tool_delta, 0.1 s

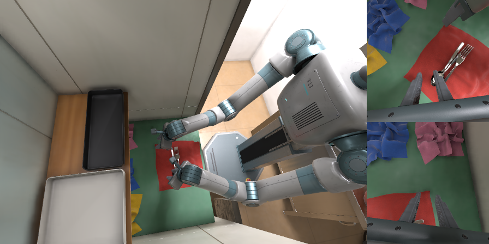R -25 989 299, -31 95 3, 11 0 99, 41. L 52 976 123, -26 96 11, 58 6 82, 32. Base. Camera 1850, 11 91 40, 99 -12 0

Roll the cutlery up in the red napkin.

R500500500 L500487502504500484500
